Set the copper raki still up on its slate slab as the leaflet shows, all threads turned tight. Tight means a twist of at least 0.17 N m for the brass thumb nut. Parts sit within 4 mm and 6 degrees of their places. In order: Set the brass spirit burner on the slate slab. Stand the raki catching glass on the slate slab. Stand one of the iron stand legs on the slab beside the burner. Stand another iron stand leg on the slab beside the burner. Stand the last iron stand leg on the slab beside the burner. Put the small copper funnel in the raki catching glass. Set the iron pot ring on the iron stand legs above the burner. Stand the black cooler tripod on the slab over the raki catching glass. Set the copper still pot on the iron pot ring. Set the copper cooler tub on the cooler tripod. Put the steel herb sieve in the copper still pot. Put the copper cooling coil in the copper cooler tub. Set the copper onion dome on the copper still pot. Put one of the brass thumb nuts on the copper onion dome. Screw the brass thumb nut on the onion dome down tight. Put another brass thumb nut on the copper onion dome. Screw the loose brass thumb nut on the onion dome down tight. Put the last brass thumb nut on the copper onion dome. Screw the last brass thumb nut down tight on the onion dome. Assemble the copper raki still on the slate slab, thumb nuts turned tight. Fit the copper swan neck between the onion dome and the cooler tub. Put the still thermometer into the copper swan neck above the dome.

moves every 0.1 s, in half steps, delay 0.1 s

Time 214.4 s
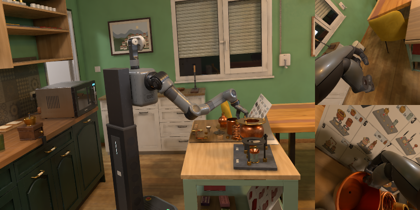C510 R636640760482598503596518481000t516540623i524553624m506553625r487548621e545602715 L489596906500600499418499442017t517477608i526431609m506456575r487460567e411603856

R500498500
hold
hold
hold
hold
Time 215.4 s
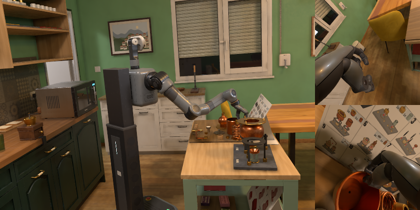C510 R636640760482598503596518481000t516540623i524553624m506553625r487547621e545602715 L489596906500600499418499442017t517477608i526431609m506456575r487460567e411603856

R500460500t506529485i499484492m500487493
R498462501t506533482i498481491m500486492
R498476501t507536479i498479489m500485491
R500490500t507538478i498478489
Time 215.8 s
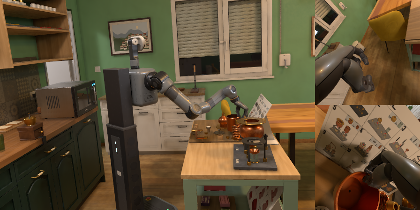C510 R636632760482598503596518481000t517540623i524553624m506553625r487547621e547600715 L489596906500600499418499442017t517477608i526431609m506456575r487460567e411603856

Rm500485491
hold
hold
R498478501
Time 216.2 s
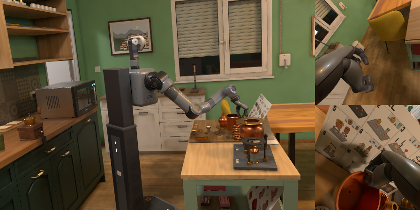C510 R636632760482598503596518481000t516540623i524553624m506553625r487547621e547600715 L490596906500600499418499442017t517477608i526431609m506456575r487460567e411603856

R497454499
R499424496501502502500
R499402492
R499390485500504500500e531466497
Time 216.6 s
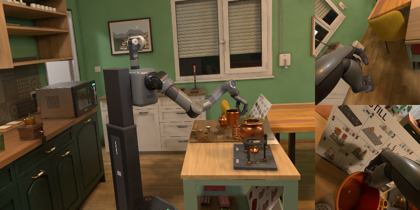C510 R636621760482598503596518480000t516540623i524553624m506553625r487547621e549598715 L490596906500600499418499442017t517477608i526431609m506456575r487460567e411603856

R499388479
R497390469499504503500
R496394459
R495402444501504502500
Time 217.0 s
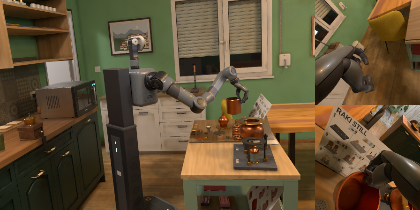C510 R636597755482598503596518477000t516540623i524553624m506553625r487547621e555591714 L489596906500600499418499442017t517477608i526431609m506456575r487460567e411603856

R495412429501504502500i498479489m500484491
R494432413501504502500
R493452405499504503500
R494474413
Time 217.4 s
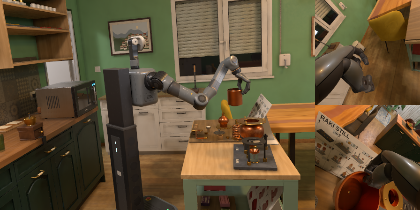C510 R635581739482598504595519475000t516540623i524553624m506553625r487547621e558585710 L489596906500600499418499442017t517477608i526431609m506456575r487460567e411603856

R496488431500502500500
R497496450500502500500
R496498461 L496500501
R496500444
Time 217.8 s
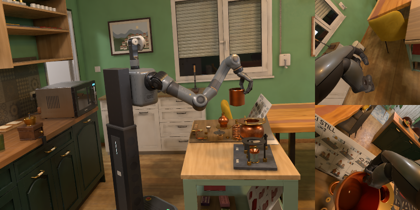C510 R634579725482598504595518473000t516540623i524553624m506553625r487547621e556585703 L490596906500600499418499442017t517477608i526431609m506456575r487460566e411603856

R494502415499502503500
R491504393501504502500 L501498497
R490504386500504500500t508537478m500483490e473500448 L501498497
R491504388
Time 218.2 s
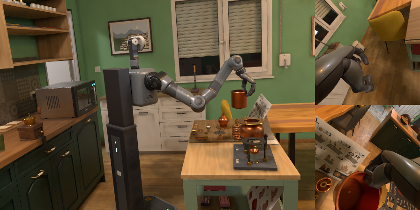C510 R633580709482598505594519472000t516540623i524553624m506553625r487547621e552585696 L489596906500600499418499442017t517477608i526431609m506456575r487460567e411603856

R492502390498504501500
R492502390
R492504390499504503500
R492504390 L498500501
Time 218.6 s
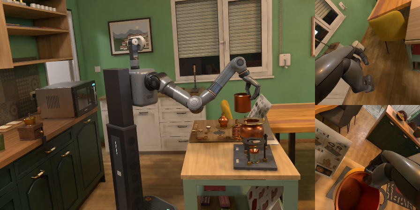C510 R631581682482598505593519469000t517540623i524553624m506553625r487547621e547585686 L489596906500600499418499442017t517477608i526431609m506456575r487460567e411603856

R492504390500502500500
R491504388500502500500 L500500500
R491502388498504501500
R492506390498504501500
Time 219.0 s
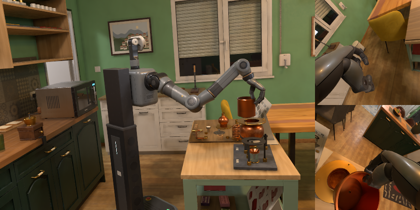C510 R629583658482598506593519468000t517540623i524553624m506553625r487547621e544581680 L489595906500600499418499442017t517477608i526431609m506456575r487460567e411603856

R492510392
R492516392500504500500
R493526398498504501500
R495554421498504501500
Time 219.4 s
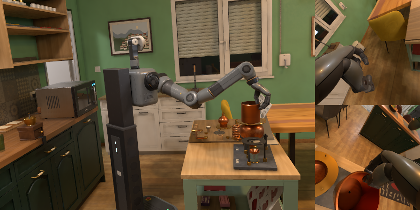C510 R627586634482598506592519465000t517540623i524553624m506553625r487547621e543575674 L490595906500600499418499442017t517477608i526431609m506456575r487460567e411603856

R497576450 L498500501
R498576477498502501500
R501558497m500483489
R501530504
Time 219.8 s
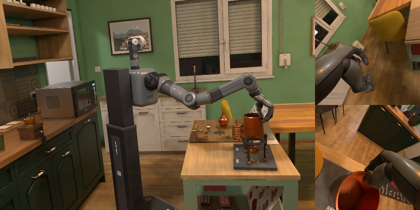C510 R627601624482598506591519463000t517540623i524553624m506553625r487547621e541575673 L490595906500600499418499442017t517477608i526431609m506456575r487460567e411603856

hold
hold
R496496501501502502500
hold
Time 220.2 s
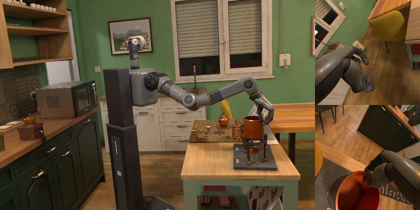C510 R627603625482598505591518463000t517540623i524553624m506553625r487547621e540577674 L489595906500600499418499442017t517477608i526431609m506456575r487460567e411603856

hold
hold
R500496500501496497500
R500494500502494495500
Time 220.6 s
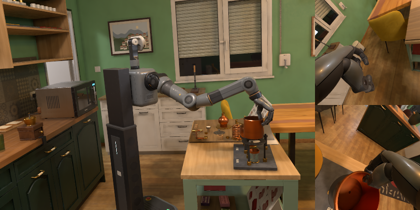C510 R627603625482598506591519463000t517540623i524553624m506553625r487547621e540577674 L489595906500600499418499442017t517477608i526431609m506456575r487460567e411603856

hold
hold
Rt507537479i498480490m500482489
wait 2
R498498501
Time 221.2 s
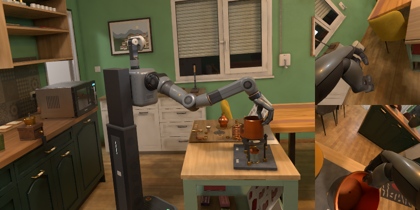C510 R627603624484599506592517465000t517540623i524553624m506553625r487547621e540578674 L489595906500600499418499442017t517477608i526431609m506456575r487460567e411603856

R497502503
R497504503
R499506503
R500506500
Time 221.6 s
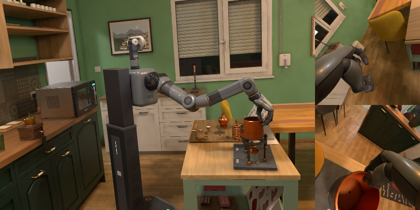C510 R627604625484599506592517465000t517540623i524553624m506553625r487547621e539579674 L489595906500600499418499442017t517477608i526431609m506456575r487460567e411603856

R500506500
R498506501
R498506501
R498506501m500482488
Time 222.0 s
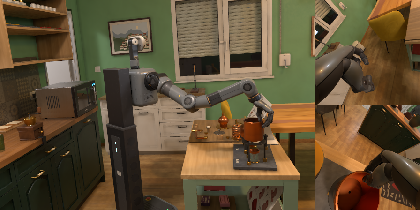C510 R627606625484599506592517465000t517540623i524553624m506553625r487547621e539579674 L489595906500600499418499442017t517477608i526431609m506456575r487460567e411603856

R498506501
R498506501
R498506501
R498506501
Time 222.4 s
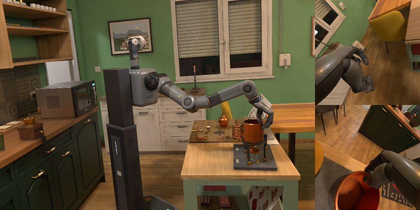C510 R627608625484599506592517465000t517540623i524553624m506552624r487547621e539580674 L489595906500600499418499442017t517477608i526431609m506456575r487460567e411603856

R500506500
R500504500
hold
R501498502
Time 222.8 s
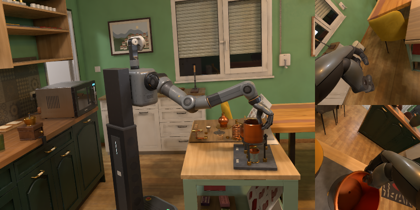C510 R627609625484599506592517465000t517540623i524553624m506552624r487547621e539581674 L489595906500600499418499442017t517477608i526431609m506456575r487460567e411603856

hold
hold
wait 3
R500500500500500500500t503520492i499490496m500490495
Rt499500500i500499500m500499500
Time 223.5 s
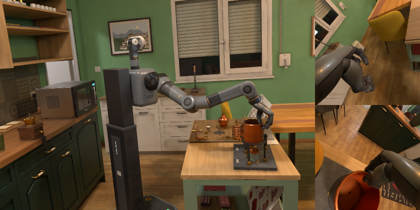C510 R627609625484599506592517465000t517540623i524553624m506552624r487547621e539581674 L489595906500600499418499442017t517477608i526431609m506456575r487460567e411603856

Rt500499500i500501500m500501500r500501500
Rt500499500i500502500m500502500r500502500
Rt500499499m500503499r500503500
Rt500499500i500503500m500503500r500504500
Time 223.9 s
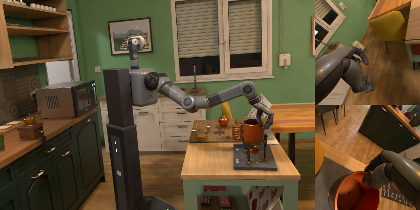C510 R627609625484599506592517465001t517537624i524555624m506554625r487548621e539581674 L489595906500600499418499442017t517477608i526431609m506456575r487460567e411603856

Rt500492500i501508500m500510500r499511500
Rt500486500i501514500m500514500r499515500
Rt500488500m500513500r498518500
Rt500493500r499512500
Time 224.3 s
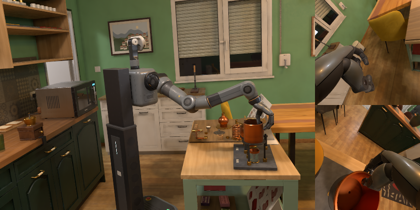C510 R627609625484599506592517465016t517530623i525562624m506563624r486558621e539581674 L489595906500600499418499442017t517477608i526431609m506456575r487460567e411603856

hold
hold
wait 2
R500498500
hold
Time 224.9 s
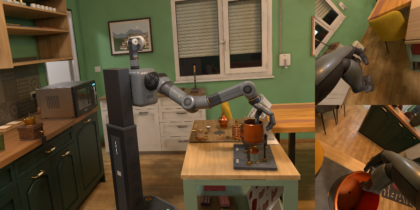C510 R627609625484599506592517465030t516523623i526570624m506570624r485570621e539581674 L489595906500600499418499442017t517477608i526431609m506456575r487460567e411603856

R498486501
R498462501
R500444500
R500442500
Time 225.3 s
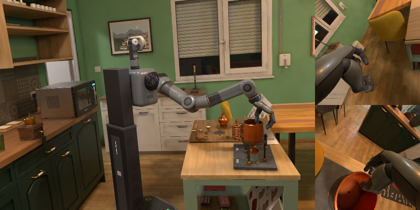C510 R627607625484599506592517465030t516523623i526570624m506570624r485570621e539579674 L489595906500600499418499442017t517477608i526431609m506456575r487460567e411603856

R500458500
R500480500
hold
hold
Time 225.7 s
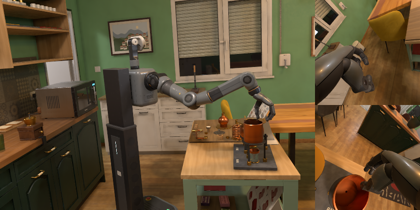C510 R627597625484599506592517465030t516523623i526570624m506570624r485570621e541575673 L489595906500600499418499442017t517477608i526431609m506456575r487460567e411603856

hold
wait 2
R499500498
hold
hold
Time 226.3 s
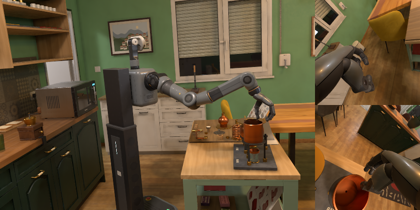C510 R627597625484599506592517465030t516523623i526570624m506570624r485570621e541575673 L489595906500600499418499442017t517477608i526431609m506456575r487460567e411603856

R500500500
hold
Rt500499500i500502500
Rt500492501i501511502m500506501r500495498
Rt500479501i502522502m500518502r502479485
Rt500470499i503531499m500529501r502472468
Rt501471497i502523498m500530499r501476454
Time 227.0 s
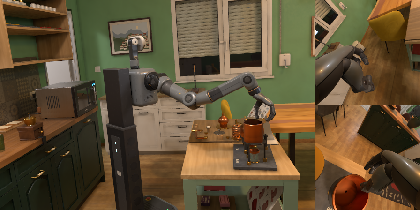C510 R627597625484599506592517465046t516516624i527581627m506577626r486563617e541575673 L489595906500600499418499442017t517477608i526431609m506456575r487460567e411603856

Ri501515497r500491463
Rr500498481
Rr500499494
Rm500501500r500500496
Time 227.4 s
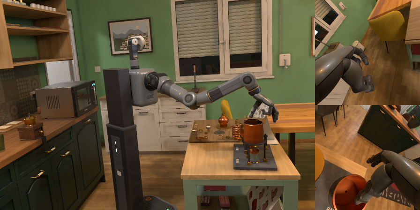C510 R627597625484599506592517465096t517488622i529605624m506606625r487540571e541575673 L489595906500600499418499442017t517477608i526431609m506456575r487460567e411603856

hold
hold
hold
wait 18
R499482504t500511502i500497501m500497500
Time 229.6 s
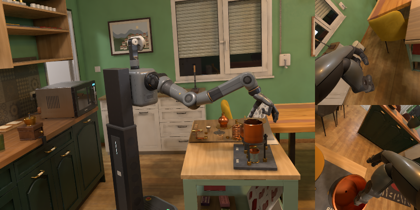C510 R627597625484599506592517465096t517487621i529606624m506607625r487540567e541575673 L489595906500600499418499442017t517477608i526431609m506456575r487460567e411603856

R501466515499498498500t500516502i499492501m500491500
R501458544499494496500t499518502i499489501m500488500
R500464577499492496500t500514501i499488500m500488500
R502484597499494498500t500513500i499489500m500488500
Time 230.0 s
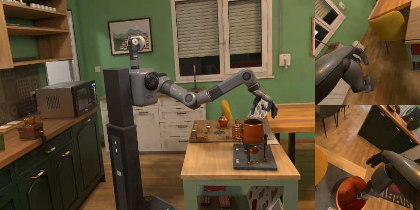C510 R627591629485599505593515467081t517501624i528598625m506599625r487540567e541576673 L489595906500600499418499442017t517477608i526431609m506456575r487460567e411603856

R504506605499494498500t500513500i499489500m500488500
R505520607t500515500i499488500m500488500
R504526605502494499500t500513500i499489500m500488500
R505528607501494497500i499488500m500488500
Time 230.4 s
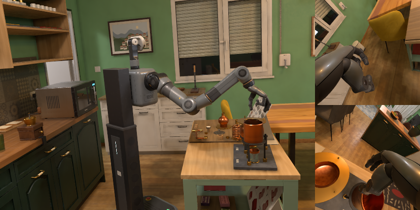C510 R628590648487599503595513471055t517514624i527586625m506586625r487540567e539586679 L489596906500600499418499442017t517477608i526431609m506456575r487460567e411603856

R502526606499494498500t500502500i499489500m500488500
R502526606499494498500t500501500i499494500m500495500
R501526606t500498500i500498500m500498500
R498528605502496499500t500508498i500496499m500497499r500500499
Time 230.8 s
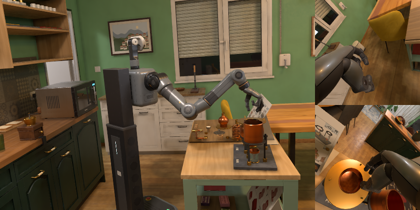C510 R629597673489599502596511475030t517524624i526571625m506571625r487540567e537595686 L489595906500600499418499442017t517477608i526431609m506456575r487460567e411603856

R493528603501494497500t500501500i500498500m500497500r500499500e486528526
R489528604501494497500t500506499i500496499m500497499r500500499
R485526604499494498500t500497500i500501500m500499500r500500501
R482526602499494498500t500498500i500501500
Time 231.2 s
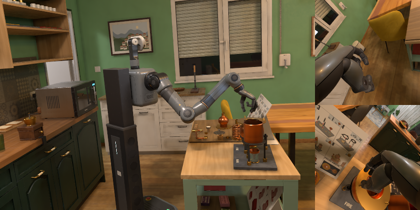C510 R628603696490600502597510478024t517527623i525568625m506568624r487540566e535602692 L489595906500600499418499442017t517477608i526431609m506456575r487460567e411603856

R478528602501494497500
R475528601501494497500
R471526600501494497500
R468526599499494498500
